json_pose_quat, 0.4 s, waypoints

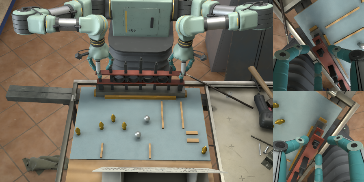R 332 -173 182, 8 0 -100, -100 -2 -8, 47, tips 0 -32 147, 26 15 146, -28 17 146. L 323 183 182, 8 -1 -100, 100 2 8, 46, tips 0 32 147, 26 -15 146, -26 -17 146. Base. Camera 1276 20 1186, -64 -2 -77, -4 100 0
{"right": {"position": [0.332, -0.173, 0.182], "rotation": [0.027, -0.712, 0.701, -0.027], "gripper": 0.047, "thumb": [0.000, -0.032, 0.147], "index": [0.026, 0.015, 0.146], "middle": [-0.028, 0.017, 0.146]}, "left": {"position": [0.323, 0.183, 0.182], "rotation": [0.031, 0.700, 0.713, 0.023], "gripper": 0.046, "thumb": [0.000, 0.032, 0.147], "index": [0.026, -0.015, 0.146], "middle": [-0.026, -0.017, 0.146]}, "base": [0.000, 0.000, 0.000]}

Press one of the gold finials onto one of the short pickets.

{"right": {"position": [0.335, -0.205, 0.213], "gripper": 0.046, "thumb": [0.000, -0.031, 0.147], "middle": [-0.028, 0.016, 0.146]}, "left": {"position": [0.324, 0.215, 0.213], "rotation": [0.030, 0.699, 0.714, 0.024], "thumb": [0.000, 0.031, 0.147], "index": [0.027, -0.015, 0.146], "middle": [-0.026, -0.016, 0.146]}}
